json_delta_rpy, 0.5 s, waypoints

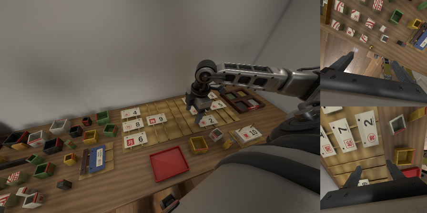R 325 -344 95, 0 0 -100, -97 24 0, 71. L 299 312 154, 0 0 -100, 0 -100 0, 110. Base. Head -31 45. Camera 109 -42 486, 61 -36 -71, -52 -86 0

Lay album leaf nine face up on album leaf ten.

{"right": {"position": {"x": 108.8, "y": 117.4, "z": -20.2}, "rotation": {"roll": -0.1, "pitch": 0.0, "yaw": -0.4}}, "left": {"position": {"x": 0.1, "y": 0.2, "z": -0.2}}}
